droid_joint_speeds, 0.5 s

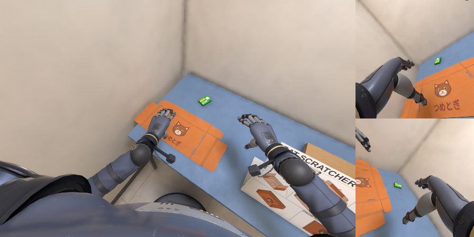R joints -14 49 -19 129 6 -30 35, 445 -190 233, 46 19 -87, 79 36 50, 96, tips 15 -12 123, 21 106 124, 4 106 125, -13 107 122, -28 104 102. L joints -14 27 -31 121 -34 -37 52, 448 125 177, 55 -9 -83, -82 16 -55, 96, tips 15 12 123, 21 -106 124, 4 -106 125, -13 -107 122, -28 -104 102. Torso joints 852. Base. Head 12 57. Camera 118 14 770, 53 11 -84, 21 -98 0

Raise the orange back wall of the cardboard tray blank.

[0.38, 0.00, -0.22, -0.22, 0.20, -0.08, -0.07, 0.18, 0.000, 0.024, 0.002, 0.000, -0.028, 0.003, 0.000, -0.024, 0.000, 0.000, -0.026, 0.000, 0.000, -0.018, 0.010, 0.27, -0.09, -0.19, -0.19, 0.18, -0.09, -0.17, 0.17, 0.000, -0.022, 0.002, 0.000, 0.028, 0.003, 0.000, 0.024, 0.000, 0.000, 0.026, 0.000, 0.000, 0.018, 0.010, 0.000, 0.000, 0.000, 0.000, 0.00, 0.00]
